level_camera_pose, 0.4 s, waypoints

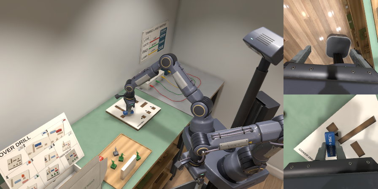R 16 1165 1347, 1 100 0, -36 0 93, 24. L 291 915 641, 0 100 0, -42 0 91, 110. Base. Camera 1236, 6 60 80, 100 -10 0
R504791587501600500464500593024 L573729410500600500458500591110 B500500500

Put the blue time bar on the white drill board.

R506790606500600500431500572000
